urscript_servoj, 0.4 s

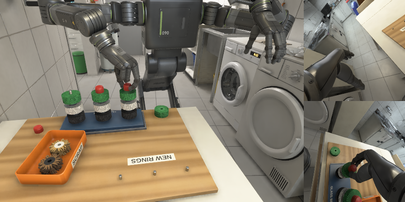R joints 106 73 -103 111 106 -52 -23, 446 -274 167, 0 -1 -100, 57 82 -1, 21, tips 14 29 124, 24 64 125, 6 65 124, -10 40 58, -21 40 52. L joints 82 46 -56 119 59 -100 60, 481 183 259, 0 0 -100, -100 0 0, 96, tips 15 12 123, 21 -106 124, 4 -106 125, -13 -107 122, -28 -104 102. Torso joints 247. Base. Camera 1007 -305 421, -85 18 -49, 20 98 1
servoj([1.8454, 1.2785, -1.8003, 1.9309, 1.8424, -0.9088, -0.4055]) # right
rq_move(200) # right
set_thumb([0.014, 0.029, 0.124]) # right
set_index([0.024, 0.064, 0.125]) # right
set_middle([0.006, 0.065, 0.124]) # right
set_ring([-0.010, 0.040, 0.058]) # right
set_little([-0.021, 0.040, 0.052]) # right
servoj([1.4254, 0.8101, -0.9750, 2.0762, 1.0278, -1.7418, 1.0396]) # left
rq_move(0) # left
set_thumb([0.015, 0.012, 0.123]) # left
set_index([0.021, -0.106, 0.124]) # left
set_middle([0.004, -0.106, 0.125]) # left
set_ring([-0.013, -0.107, 0.122]) # left
set_little([-0.028, -0.104, 0.102]) # left
set_torso([0.247])
set_base([0.000, 0.000, 0.0000])

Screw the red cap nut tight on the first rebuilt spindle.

servoj([1.8729, 1.2959, -1.8209, 2.1693, 1.2006, -0.9865, 0.7032]) # right
rq_move(241) # right
set_thumb([0.017, 0.043, 0.120]) # right
set_index([0.022, 0.057, 0.123]) # right
set_middle([0.006, 0.059, 0.123]) # right
set_ring([-0.010, 0.042, 0.057]) # right
set_little([-0.021, 0.042, 0.051]) # right
